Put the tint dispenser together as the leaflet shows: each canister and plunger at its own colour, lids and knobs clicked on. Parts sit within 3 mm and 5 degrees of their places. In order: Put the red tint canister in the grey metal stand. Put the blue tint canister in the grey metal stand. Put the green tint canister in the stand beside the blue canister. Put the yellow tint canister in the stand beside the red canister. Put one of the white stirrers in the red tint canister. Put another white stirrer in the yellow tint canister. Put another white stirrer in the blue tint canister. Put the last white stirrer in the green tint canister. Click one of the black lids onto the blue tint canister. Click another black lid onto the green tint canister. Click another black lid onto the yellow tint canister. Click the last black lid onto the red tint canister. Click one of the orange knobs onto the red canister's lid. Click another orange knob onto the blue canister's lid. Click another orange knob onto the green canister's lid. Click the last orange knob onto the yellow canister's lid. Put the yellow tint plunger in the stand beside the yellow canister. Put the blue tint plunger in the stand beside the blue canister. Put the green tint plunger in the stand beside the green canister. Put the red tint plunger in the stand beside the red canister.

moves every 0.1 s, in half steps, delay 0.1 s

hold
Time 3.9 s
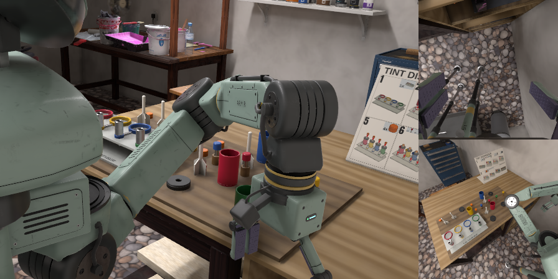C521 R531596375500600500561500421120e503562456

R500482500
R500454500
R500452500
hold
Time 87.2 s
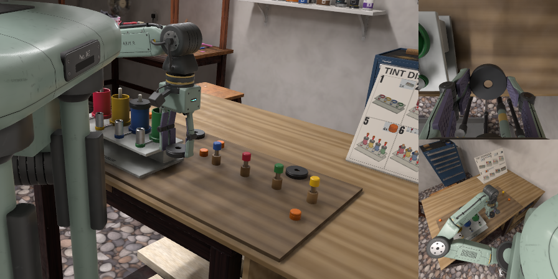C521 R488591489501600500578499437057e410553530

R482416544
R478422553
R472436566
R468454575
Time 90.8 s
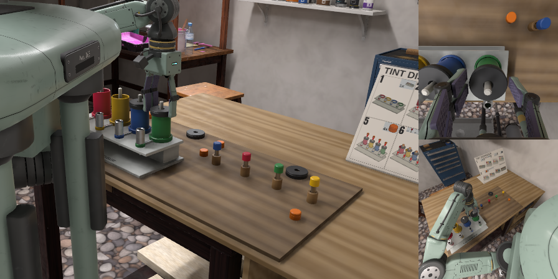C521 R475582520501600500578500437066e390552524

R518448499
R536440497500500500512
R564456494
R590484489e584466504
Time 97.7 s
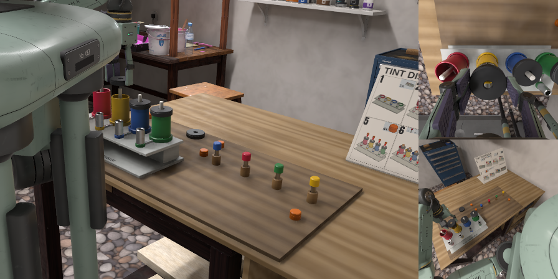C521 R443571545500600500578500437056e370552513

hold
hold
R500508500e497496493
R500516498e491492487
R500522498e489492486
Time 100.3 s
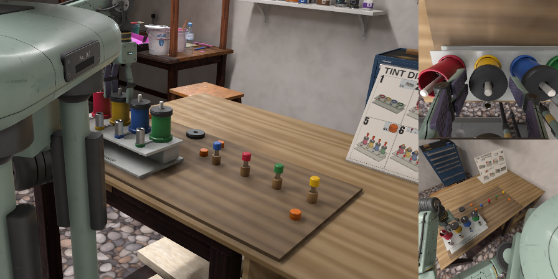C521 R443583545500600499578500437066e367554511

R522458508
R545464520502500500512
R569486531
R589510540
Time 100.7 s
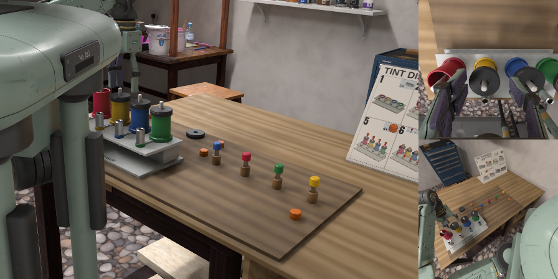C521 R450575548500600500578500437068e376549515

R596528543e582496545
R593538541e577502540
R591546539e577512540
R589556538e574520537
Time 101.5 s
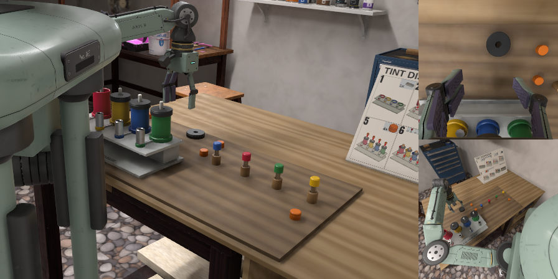C521 R488594565499600499578500437078e409556531

R545566520e534532516
R527548513
R509524506
R502508502
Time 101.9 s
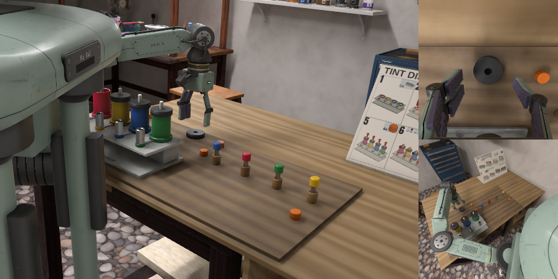C521 R496607569500600500578500437078e415561533

hold
hold
R500510500
R500522502
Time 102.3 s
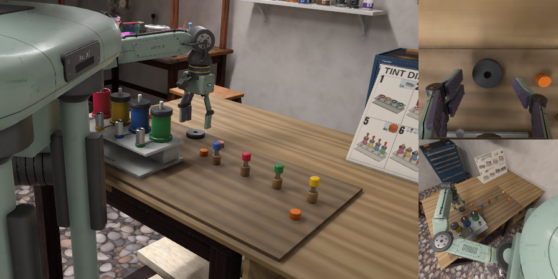C521 R496607569500600500578500437078e415562534

R500532502
R500534500
R500528500
R500518500
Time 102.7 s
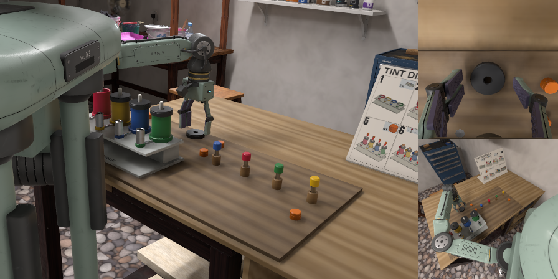C521 R496614569500600500578500437078e414565535

hold
R500502500
R500500500500500500469
hold
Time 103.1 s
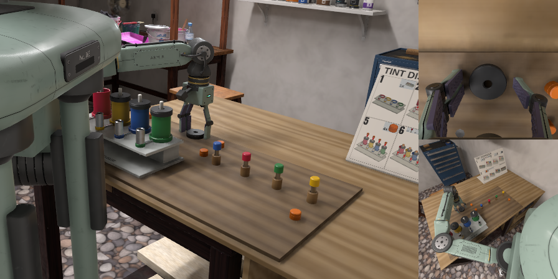C521 R496615569500600500578500437078e414566535

hold
hold
hold
hold
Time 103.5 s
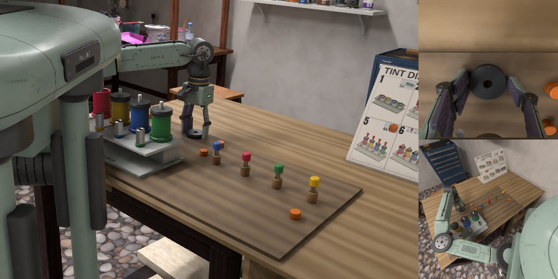C521 R496615569500600500578500437057e414566535

hold
hold
R500498500
R496484499e497486496
R487468498e491480494
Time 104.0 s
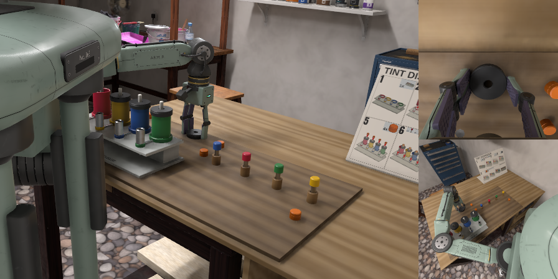C521 R496615569500600500578500437056e413565534

R466450494e473474489
R446440492e454470482
R431430489e443466478
R422428488e440466475
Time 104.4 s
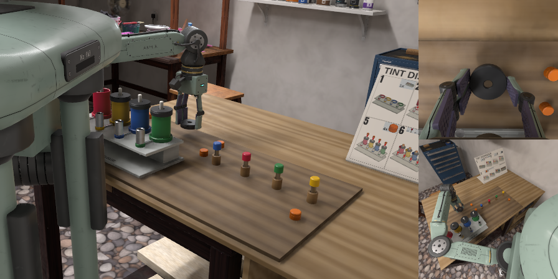C521 R488604568500600501578500437056e404558531

R420428487e441466471
R418430487
R418434487
R416434488
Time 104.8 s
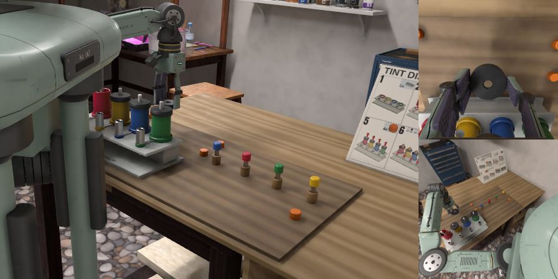C521 R470588565500600501578500437056e391552524

R414438486e446476464
R412442486e445476460
R408446485e445484460
R406454486e447492459
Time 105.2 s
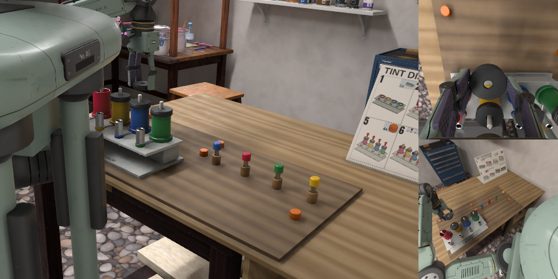C521 R451575562501600501578500437056e379548516

R402468486e443498458
R406482486e443506460
R426502488e454512470
R456514492e468514482
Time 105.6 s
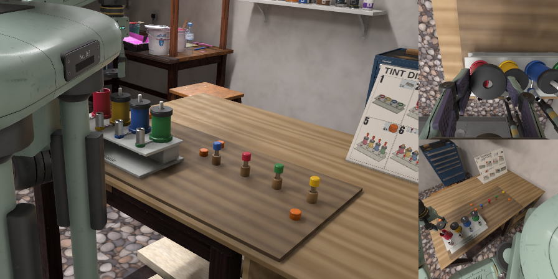C521 R431569559500600501578500437056e367549507

R479512498
hold
R500502500
hold
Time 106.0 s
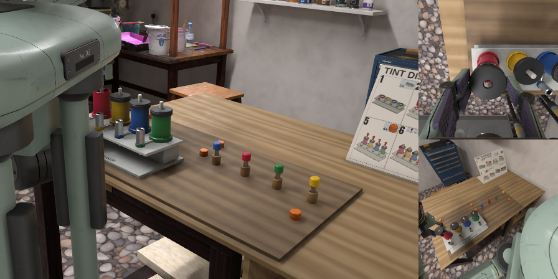C521 R427571558500600500578500437056e365550506

R500502500
R500508500
R498516500
R498522500
R500524500
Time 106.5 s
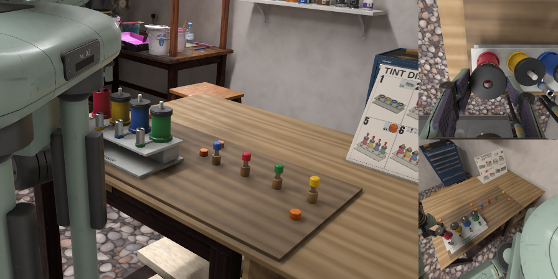C521 R427573558500600500578500437056e364552507

R500526500
R500528500
R500528500
R502524500e493508497
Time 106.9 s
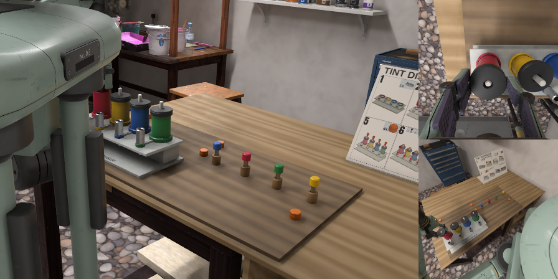C521 R427579558500600500578500437056e362555507

R500520500
R500516500
R500514500
R500518502
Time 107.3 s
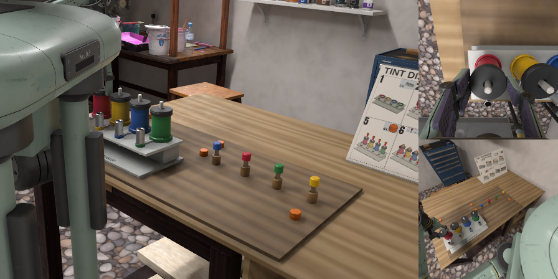C521 R427582558500600501578500437056e361556507

R500518502
R500516500
hold
hold
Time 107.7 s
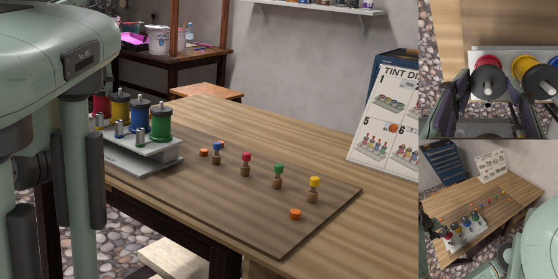C521 R427583558500600501578501437057e361557507

R500506502
R500502502498500500510
hold
R500500500
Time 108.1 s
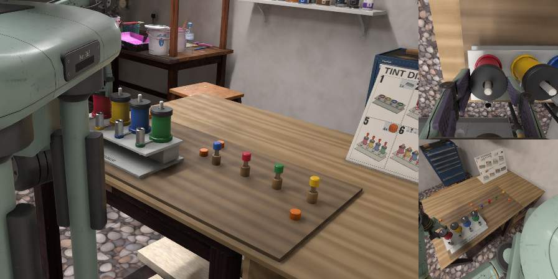C521 R427584558500600500578500437060e361557507

hold
R500496500
R500484500
R502472502
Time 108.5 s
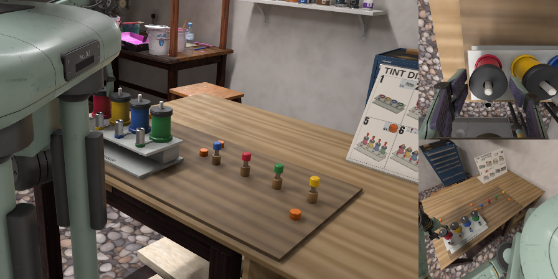C521 R427582558500600500578500437066e362556507

R509468515
R519474533e532480518
R533496557e547488534
R545518575500500500478e558502548
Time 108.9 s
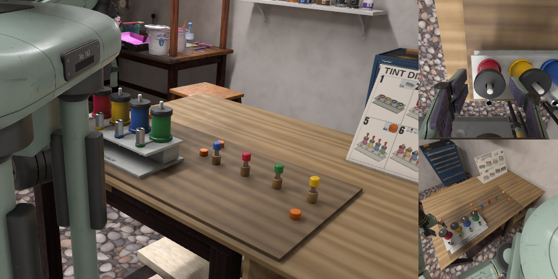C521 R431577565500600500578500437066e368553511

R551534584e563512553
R548546580e558518548
R545552575e555524544
R545558577e557528542
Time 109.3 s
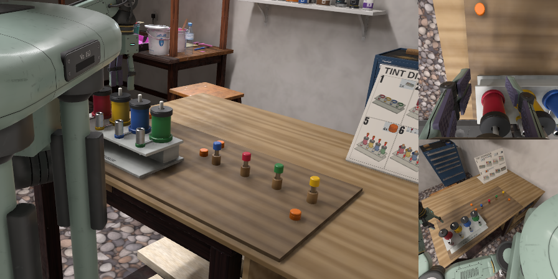C521 R441586582500600499578499437047e382556522

R545560575e558530538
R542562571e560532535
R541562567e561532533
R539560564e560530527
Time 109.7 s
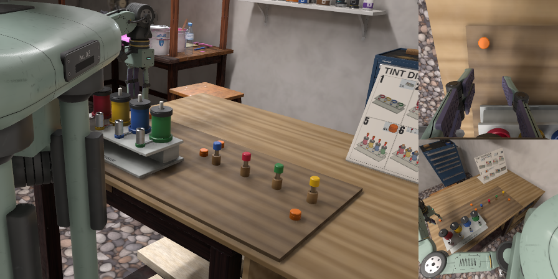C521 R450599598500600499578499437044e396563531

R530548549
R519534533
R509516517
hold
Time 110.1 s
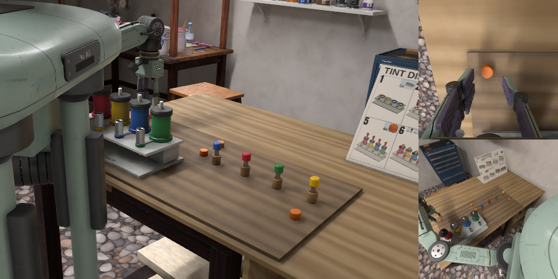C521 R455606605500600499578500437044e405567534

hold
hold
R500512502
R501524504
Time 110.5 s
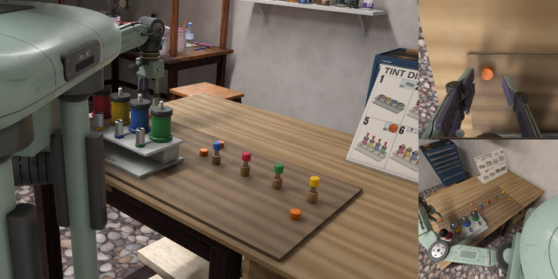C521 R455607605500600500578500437044e404567534

R499534504
R500536502
R500530500
R500520500
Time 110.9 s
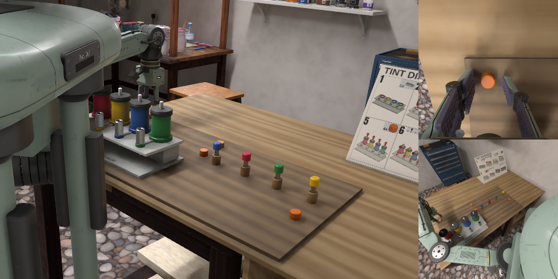C521 R455614606500600500578500437044e403571535

hold
R500502500
R500500500500500500468
hold
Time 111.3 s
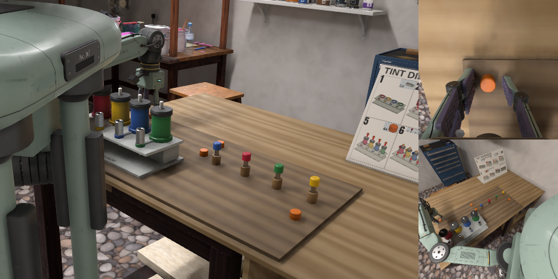C521 R455615606500600500578500437044e403572535

hold
hold
hold
hold
